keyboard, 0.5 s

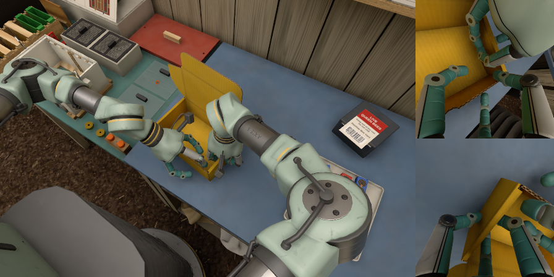R 13 690 301, -2 100 3, -75 -3 66, 3, tips 0 -14 143, 5 5 142, -5 6 142. L -61 666 275, 63 76 -16, 65 -63 -41, 57, tips 0 26 144, 36 -21 147, -36 -21 146. Base. Camera 1524, -5 88 47, 100 5 0

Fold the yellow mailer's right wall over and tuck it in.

R> r2 z8 thumb 0 -22 9 index 24 16 16 middle -22 15 14 L> a1 r5 z11 thumb 0 24 5
